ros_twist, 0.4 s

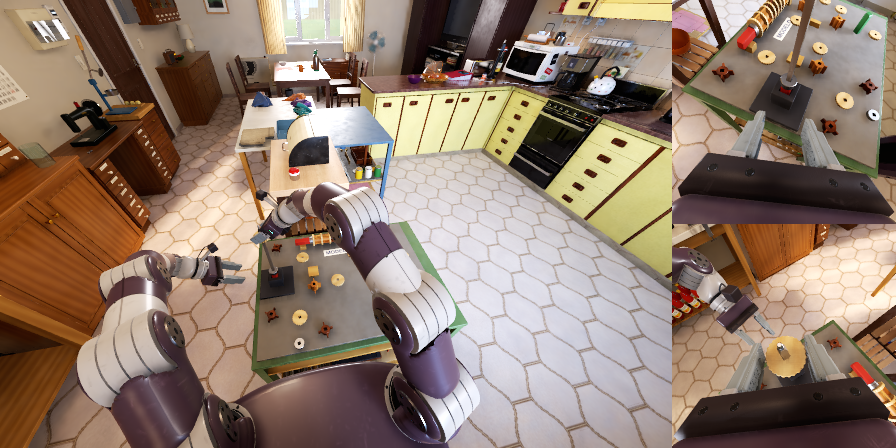R 571 135 328, 30 65 -70, 91 -41 0, 56. L 543 249 161, 19 -69 -69, -96 -26 0, 52. Base. Camera 23 -14 878, 69 -14 -71, -19 -98 0

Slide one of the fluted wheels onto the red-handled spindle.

right_twist: {linear: {x: -0.001, y: 0.000, z: -0.224}, angular: {x: 0.00, y: 0.00, z: 0.00}}
right_gripper: {position: 0.050}
left_twist: {linear: {x: 0.000, y: 0.000, z: 0.000}, angular: {x: 0.00, y: 0.00, z: 0.00}}
left_gripper: {position: 0.052}
cmd_vel: {linear: {x: 0.000, y: 0.000}, angular: {z: 0.000}}
